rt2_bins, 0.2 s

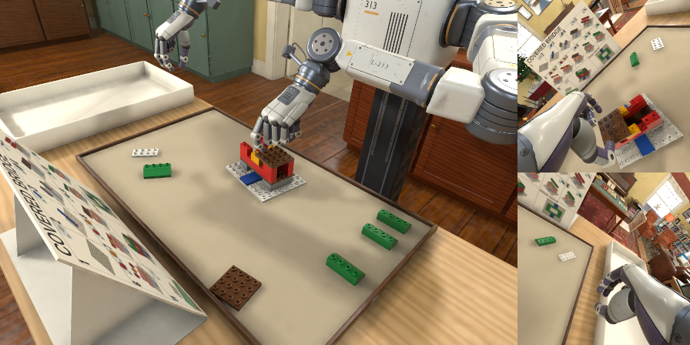R 520 -392 181, 0 -1 -100, 98 -22 0, 17, tips 15 30 124, 24 63 125, 7 63 125, -10 40 66, -21 39 60. L 534 16 113, -1 -1 -100, -99 17 1, 38, tips 15 -10 114, 15 -83 115, 7 -44 73, -10 -40 63, -22 -40 58. Base. Camera 1029 461 519, -57 -57 -59, -72 69 3

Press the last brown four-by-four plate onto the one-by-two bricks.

0 131 131 128 128 128 130 209 128 128 128 128 128 128 128 128 128 128 128 128 128 128 128 128 131 128 128 128 129 153 128 128 128 128 128 128 128 128 128 128 128 129 128 128 128 128 129 127
